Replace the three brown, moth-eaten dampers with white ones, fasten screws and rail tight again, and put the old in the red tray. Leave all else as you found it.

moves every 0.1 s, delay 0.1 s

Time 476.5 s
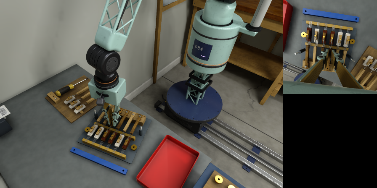C546 R468681382500600500407500537011e519506437

hold
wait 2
R500491500
R501480500
R505469497500501500500
R510467491500502500500
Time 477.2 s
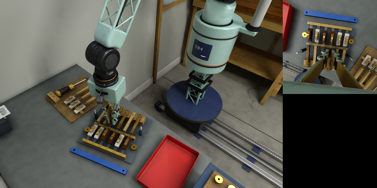C546 R468679382500600500407500537010e520503439

R525475480501503499500
R540488469501504499500
R547498462501504500500
R548499461500503500500
R548500462499503499500
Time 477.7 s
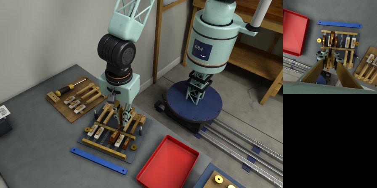C546 R481667372500600500409500543010e533496434

R548501463499504499500
R548501463499504499500
R548500462499503499500
R548500462499503499500
R548500462499504498500
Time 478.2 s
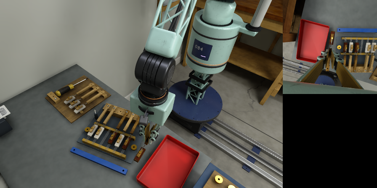C546 R511667350499600501413498549010e550497421

R548501462499504498500
R545505464498503499500
R535519473498503499500
R521531484498503499500
R508530493498502499500
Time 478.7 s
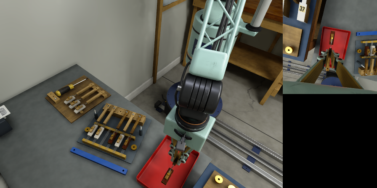C546 R535670331499600502417498555010e566504410

R502521498498501499500
R499510500
R499504501
hold
hold
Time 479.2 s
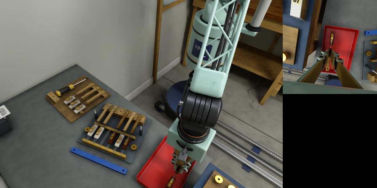C546 R537680329500600500418500557010e565510406

R500507500501501500500
R500513501
R500516500
R500515500
R500514500
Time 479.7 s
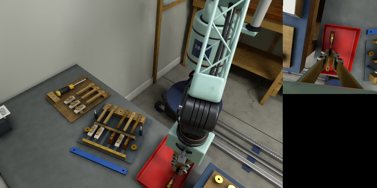C546 R538684329500600501418500558010e565514404

R500511501
hold
R500501500
hold
hold
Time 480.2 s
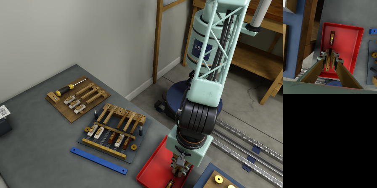C546 R537688329500600500418500558010e564516403

R500501500500500500514
hold
hold
hold
hold
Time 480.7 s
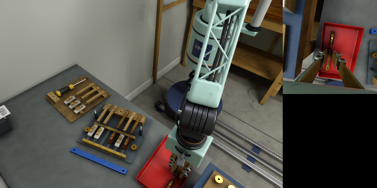C546 R537689329500600500418500558025e564516403

hold
R500491500
R500482500
R500473500
R498470502
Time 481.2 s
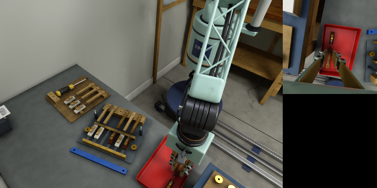C546 R537683329500600500418500558025e565513405

R487469512
R475471522501501500500
R465484531501502499500
R459495536
R456501539501501500500
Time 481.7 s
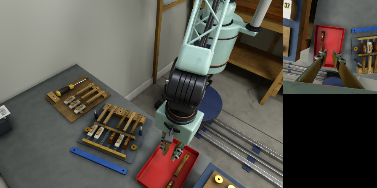C546 R525670340500600500419500559025e560501414

R458500539501502500500
R458500538
R457500538
R457500538501501501500
R457500538501502501500
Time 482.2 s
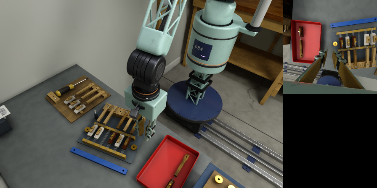C546 R502670361501600500420501561025e544497425

R458500537
R458501538501501501503
R458500538501501501500
R458500538501501501500
R458500538501501501500
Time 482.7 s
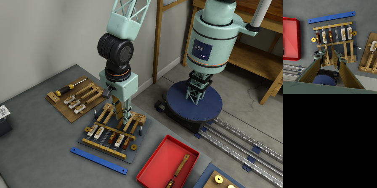C546 R480670379501600499422501562028e528495438

R458500537501502501500
R457500537
R457500538501501501500
R458501538501501501500
R458501538501501501500
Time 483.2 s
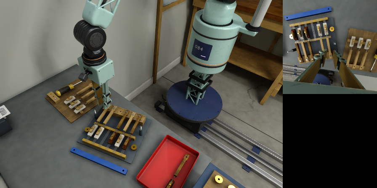C546 R454670402501600499423501564028e513496452

R458502537501501501500
R461506535501502501500
R472516525
R484525514501501502500
R494525504
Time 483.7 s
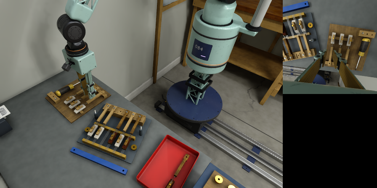C546 R434675420502600499425502566028e500502464

R499516500
R501508500
hold
hold
R500499499
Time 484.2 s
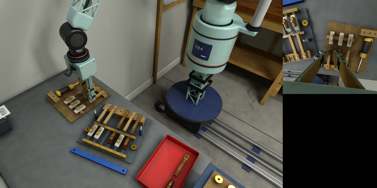C546 R434681420500600500425500566028e497507462

hold
hold
R500504499500500500496
R500508499
R500510500
R500508500
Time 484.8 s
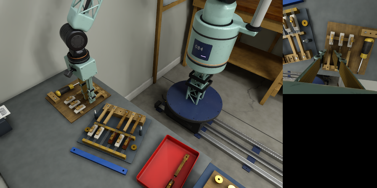C546 R434683420500600500425500566024e496508462

R500505500
hold
hold
hold
R500500500500500500477
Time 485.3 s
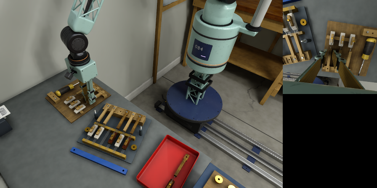C546 R434685420500600500425500566024e496509461

hold
hold
hold
hold
hold
hold
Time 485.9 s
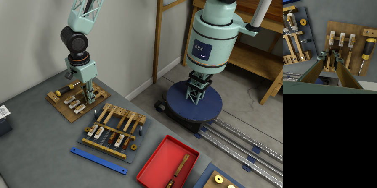C546 R434685420500600500425500566010e496509461

hold
R500491500
R500480500
R501468499500498499500
R504463495499495498500
R516467482499493497500
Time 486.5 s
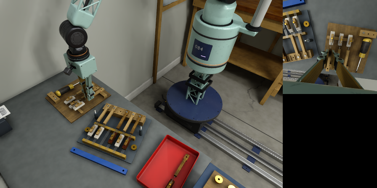C546 R434677420499600500424500565010e498504463

R528476467498491497500
R537489457499491498500
R540496455499491498500
R540501454498491497500
R539502455498492496500
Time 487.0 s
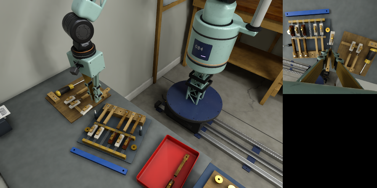C546 R449666402503600498415503553010e510496455

R537507458497492496500
R532514464497492497500
R519520477497494497500
R508524490498496498500
R501523498498498498500
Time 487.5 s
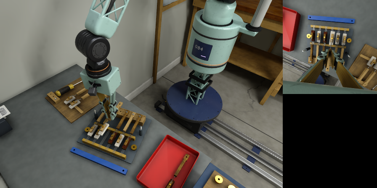C546 R467671382508600497408508539010e517501442

R499517500
R499509501
hold
hold
hold
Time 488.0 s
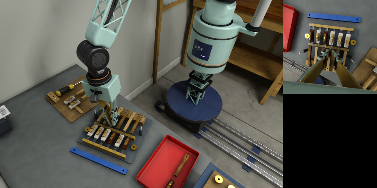C546 R467679382510599496408511537010e515507441

hold
R500502501
R500504501
R500504500499500501500
R500503500
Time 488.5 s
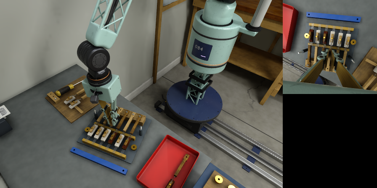C546 R467680382509599496408510537010e514507441

R500502501
hold
R499502501500499500500
R498502501
R497502501
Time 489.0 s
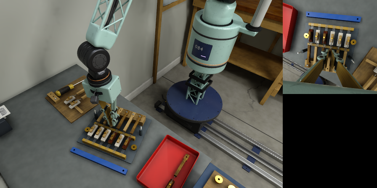C546 R467681382509599496408510537010e514507440

R497501501
R499501501501500504500
R500501500502499506500
R502502500503499507500
R502501500502500506500
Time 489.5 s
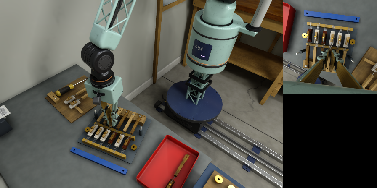C546 R467681382503600498407504537010e516507439

R502500501
R502500502
hold
hold
R501501501501500500513
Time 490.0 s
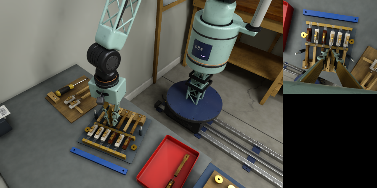C546 R468681382499600499407500538010e519505438

hold
hold
hold
hold
hold
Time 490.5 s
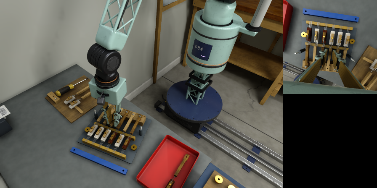C546 R468681383499600499407499538024e519505438

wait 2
R500492500
R501484501
R507480507
R514482514500500500497
R525486524501500499500
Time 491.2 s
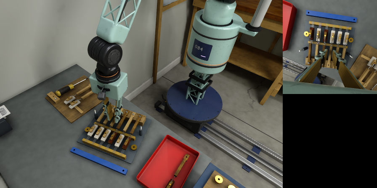C546 R470675385499600499407499538024e521500440

R531492530
R527501527
R520507520
R510512510
R503512503
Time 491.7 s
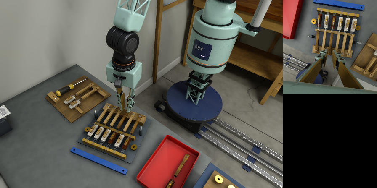C546 R482673397499600499407499538021e527489445

R500508500
hold
hold
hold
hold
R500505500
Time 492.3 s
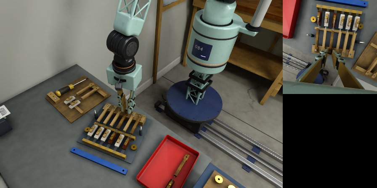C546 R483677398500600500407500538021e525492444

R500510500
R500508500
hold
hold
hold
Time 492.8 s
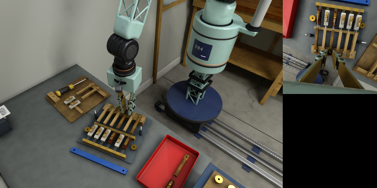C546 R483679398500600500407500538021e524494443

R500500500500499500480
hold
hold
hold
hold
